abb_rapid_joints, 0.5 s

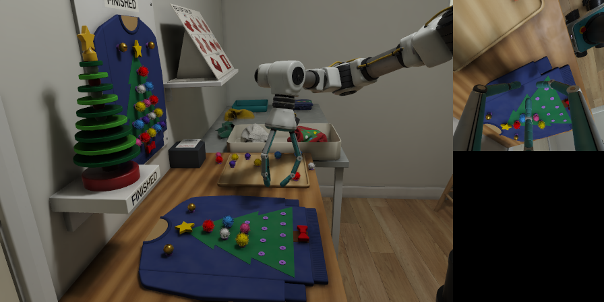R joints 55 50 -57 108 -108 85 110, 496 -125 899, 13 23 -96, -51 85 13, 39, tips 0 -26 199, 22 13 199, -22 13 200. Torso joints 386. Base. Camera 466 717 1281, 17 -93 -32, -98 -16 -6
MoveAbsJ [54.9,49.8,-57.3,107.9,-108.4,84.8,109.9], vmax, fine, tool0;
g_MoveTo 39.3;
Set_thumb [0.0,-26.2,199.4];
Set_index [22.4,13.0,199.4];
Set_middle [-22.5,13.1,199.7];
Set_torso [385.9];
Set_base [0.0,0.0,0.0];

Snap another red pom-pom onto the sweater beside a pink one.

MoveAbsJ [45.7,72.1,-52.6,113.3,-98.6,75.3,96.2], vmax, fine, tool0;
g_MoveTo 39.5;
Set_thumb [0.0,-25.4,199.3];
Set_index [22.4,12.9,199.1];
Set_middle [-22.5,12.9,198.9];
Set_base [0.0,-0.1,0.0];
